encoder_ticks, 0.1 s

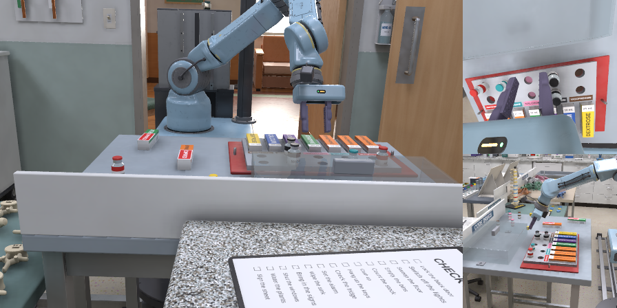R joints -72 50 -64 96 -114 -48 1, 583 303 970, 43 3 -90, 6 -100 0, 36. Torso joints 488. Base. Camera 1495 142 1189, -95 0 -30, -1 100 3
1229,2613,1323,3137,755,1505,2059,36,488,0,0,2048

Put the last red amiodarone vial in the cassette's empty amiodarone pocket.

1292,2584,1340,3161,758,1481,1998,36,488,0,0,2048
